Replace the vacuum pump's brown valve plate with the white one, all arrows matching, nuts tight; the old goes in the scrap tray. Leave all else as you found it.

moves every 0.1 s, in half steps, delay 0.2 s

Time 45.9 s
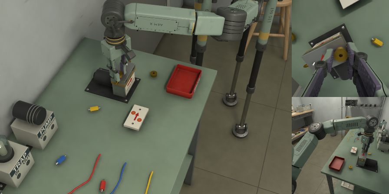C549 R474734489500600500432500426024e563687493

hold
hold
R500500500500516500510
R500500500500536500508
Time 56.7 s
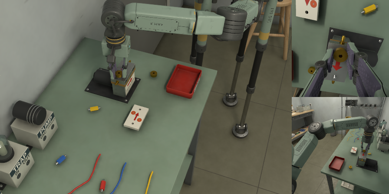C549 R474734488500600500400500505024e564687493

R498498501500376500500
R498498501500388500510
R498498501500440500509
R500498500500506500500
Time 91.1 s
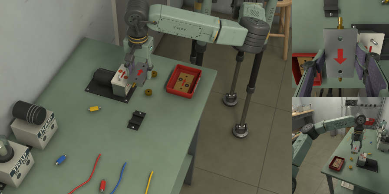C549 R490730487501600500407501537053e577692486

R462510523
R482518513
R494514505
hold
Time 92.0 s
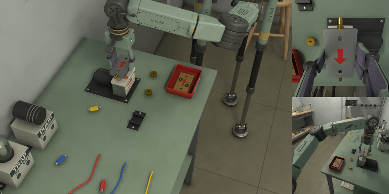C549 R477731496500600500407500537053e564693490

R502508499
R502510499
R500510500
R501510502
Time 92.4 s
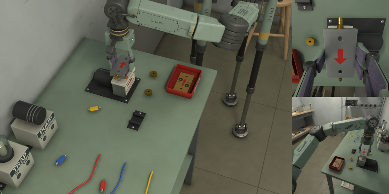C549 R477733496500600500407500536053e565693490

R501510502
R500510500
R500510500
R500510500
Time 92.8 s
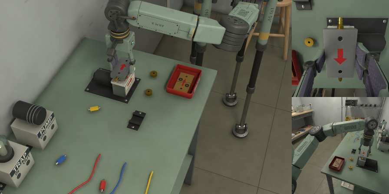C549 R477735496500600500407500536053e565694490

R500510500
R500510500
R500510500
R500510500
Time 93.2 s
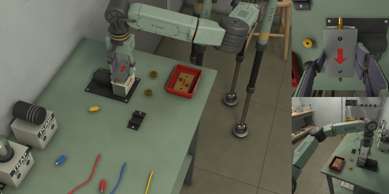C549 R477737496500600500407500536053e565695489

R500510500
R500508500
hold
R500498500
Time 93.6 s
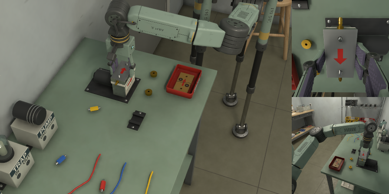C549 R477739496500600500407500536053e565696489

hold
hold
hold
hold
hold
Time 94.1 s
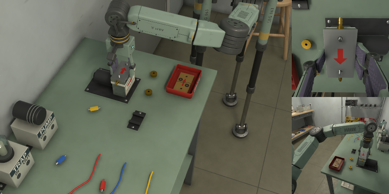C549 R477739496500600500407500536053e565696489

R500500500500500500514
hold
hold
hold
hold
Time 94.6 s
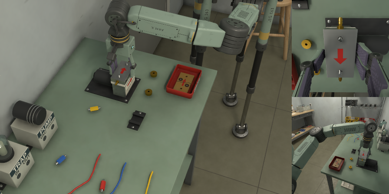C549 R477739496500600500407500536064e565696489

hold
R500488500500498500500
R500468500500496500500
R512454497500490500477
R529452491500478500500
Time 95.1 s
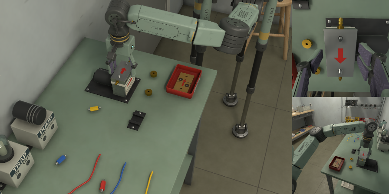C549 R477738496500600500407500535068e565696489

R553466481500462500500
R576488475500448500500
R584518471500444500500
R576544475502444499500
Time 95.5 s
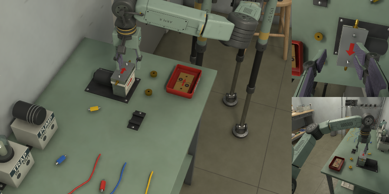C549 R485729494500600500401500516049e571690489

R556562479502448499500
R530568489502456499500
R512558497500470500500
R504546498499482498500
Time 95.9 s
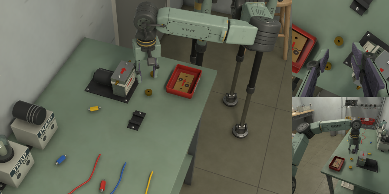C549 R499739489500600500403500477044e588691485

R500528500500492500500
hold
hold
hold
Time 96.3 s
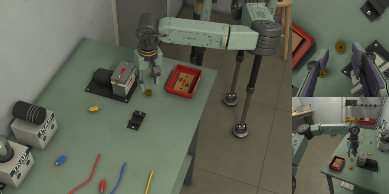C549 R500748489500600500406500465044e590694484

hold
R500526500e499518494
R500550500e500530489
R499554498
R500538500
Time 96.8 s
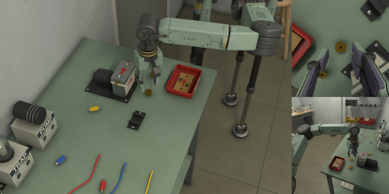C549 R500749489500600500406500465044e590695483

R501520502
R500508500
hold
R500500500500500500477
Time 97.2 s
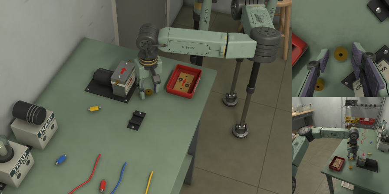C549 R500758489500600500406500465044e590699482

R500500500
hold
hold
hold
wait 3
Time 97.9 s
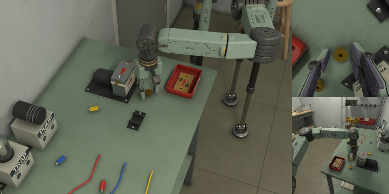C549 R500758489500600500406500465039e590699482

hold
hold
R500500500500500500496
hold
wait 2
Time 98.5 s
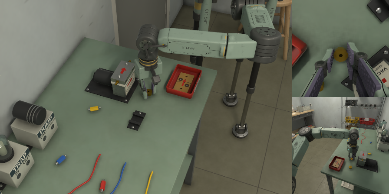C549 R500758489500600500406500465024e590699482

hold
R500474500500496500500
R500446500500488500500
R494418501500474500500
R487402499500460500500
R465398500500450500500
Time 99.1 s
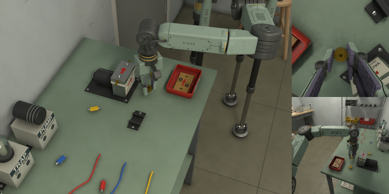C549 R500751488500600500408500460024e590696483

R444410501499446498500
R422436502499448498500
R415462501500454500500
R421486500498464501500
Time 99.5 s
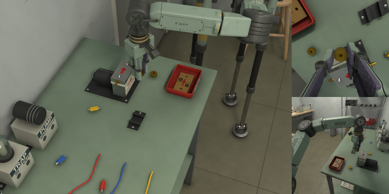C549 R491731489500600500429501430024e582685488

R436504500498472501500
R458516499499482503500
R479520498499490503500
R493514499
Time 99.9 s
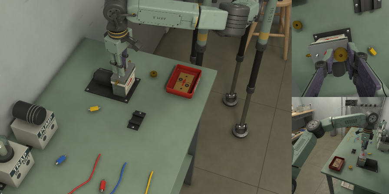C549 R476728489501600500448501414024e565683494

R498506501500500500500
hold
hold
hold
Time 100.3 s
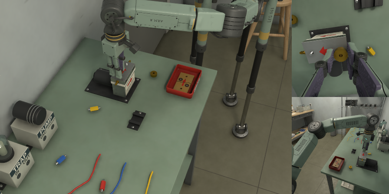C549 R474731489500600500451500413024e563685495

R500502500
R500504500
R500506500
R500508500
R500508500
R500508500
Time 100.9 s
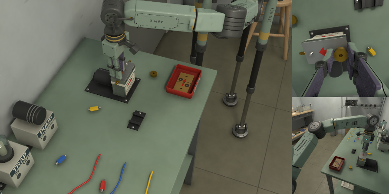C549 R474732489500600500450500413024e563685494

R500508500
R500510500
R500506500
hold
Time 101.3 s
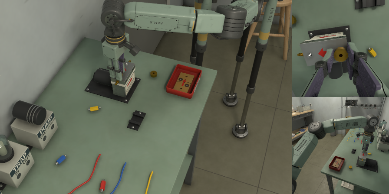C549 R474733489500600500450500413024e563686494

R500500500
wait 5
R500500500500548500500
R500502500500594500500
R500502500500616500500
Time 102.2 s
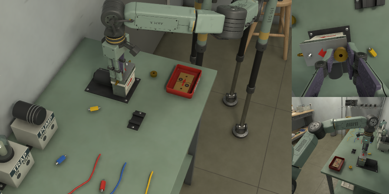C549 R474733489500600500450500413024e563686494

R500502500500618500500
R500502500500614500500
R500502500500616500500
R499502498500620500500
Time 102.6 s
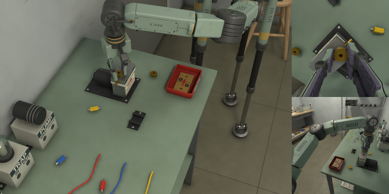C549 R474733489500600500404500471024e563689492

R499502498500616500500
R499502498500618500500
R500502500500616500500
R498502501500618500500
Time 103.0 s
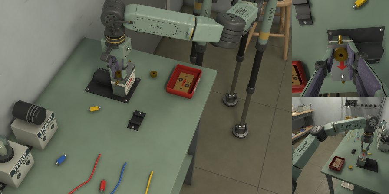C549 R474734488500600500415500552024e562693491

R498502501502618499500
R498502501502616499500
R498502501500618500500
R498502501500616500500
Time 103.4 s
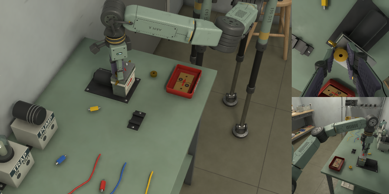C549 R474734488500600500482500598024e561696490

R498502501500620500500e497504499
R498502501500618500500e503496501
R498502501500618500500
R498502501502618499500
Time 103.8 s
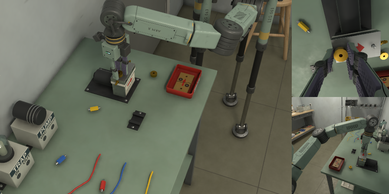C549 R474734488500600499562500578024e561698490

R501502502502618499500
R501502502500616500500e502496499
R501502502500616500500e507488501
R501502502500618500500
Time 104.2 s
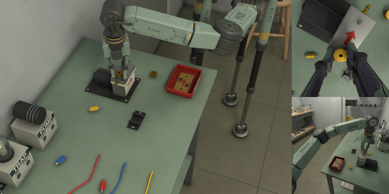C549 R474734488500600500600500505024e560699490

R501502502500618500500
R501502502502616499500
R500502500502610499510
R500502500500556500508
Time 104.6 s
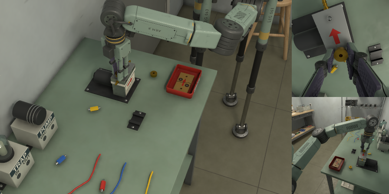C549 R474734489500600500571500429024e561698490

R500502500500492500500
R500498500500434500500
R500498500500396500500
R500500500500376500500
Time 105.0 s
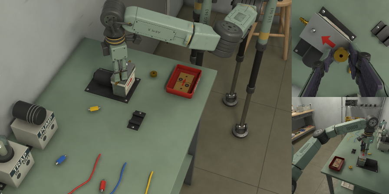C549 R474734489500600500536500407032e561699490

R499500498500378500500
R499500498500376500500
R502500499500376500500
R502500499500374500500
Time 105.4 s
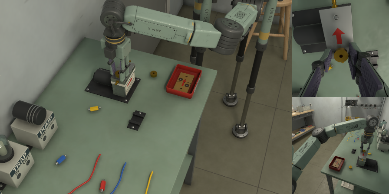C549 R474734489500600500592500462032e561697490

R500500500500376500500
R500498500500376500500
R500500500500376500500
R500500500500374500500
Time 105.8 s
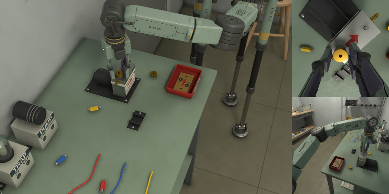C549 R474734488500600500588500548032e562693491

R500500500500378500500
R500498500500378500500
R500500500500378500500
R500500500500376500500
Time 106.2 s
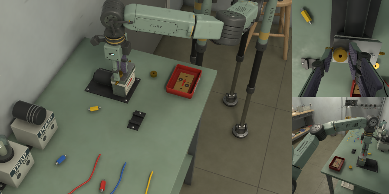C549 R474734488500600500517500599032e563690492

R500500500500376500500e502498499
R502500499500378500500
R502500499500376500500e498506496
R500498500499374498500e498504501
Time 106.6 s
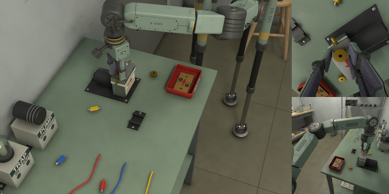C549 R474734488500600500434500575032e563687493

R501500502500376500500
R501500502500378500500e500498500
R501500502500378500500e499504498
R498502501500376500500
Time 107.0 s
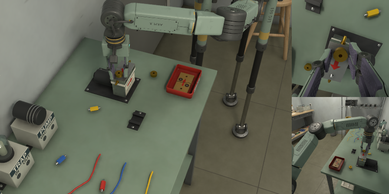C549 R474734488500600500400500494032e563686494

R500500500500386500489
R500498500500442500500
R499498498500506500500
R500500500500566500500
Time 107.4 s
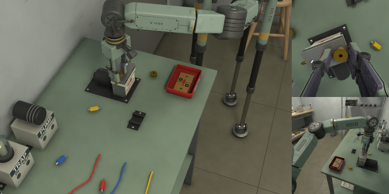C549 R474734489500600500439500421032e564685494

R500500500500604500500
R500500500500620500500
R500502500500624500496
R501502502500624500500
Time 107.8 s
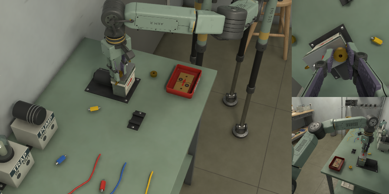C549 R474734488500600500416500446025e563687493

R501502502500626500500
R501502502502624499500
R500502500502626499500
R501502502500624500500
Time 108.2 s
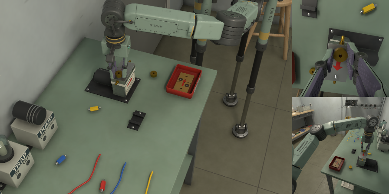C549 R474734488500600499405500531024e563691492

R501502502500624500500
R500502500500626500500
R500502500501626497500
R500502500499624498500
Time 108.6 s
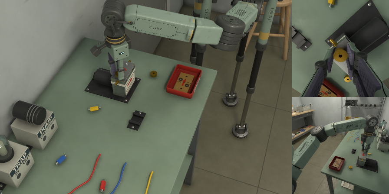C549 R474734488499600500465500594024e562694491

R500502500500622500500
R500500500500624500500
R500500500500624500500e502498499
R500500500500624500500
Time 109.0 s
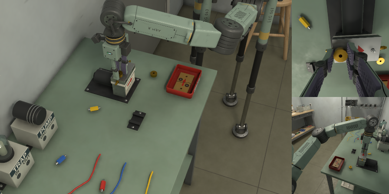C549 R474734489500600500552500585024e561697490

R500502500500624500500
R500502500500622500500
R500502500500624500500e503496501
R500502500500624500500e502486504
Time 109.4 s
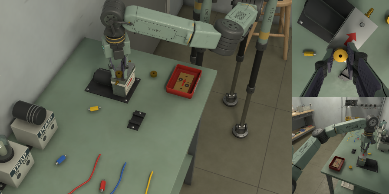C549 R474734489500600500599500513024e561698490

R500502500500626500500
R500502500500626500500
R498500501500614500500
R498500501500576500500
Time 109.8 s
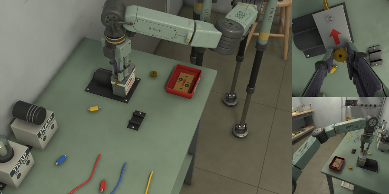C549 R474734489500600500571500430024e561698490

R498500501500528500500
hold
hold
R498500501500484500510
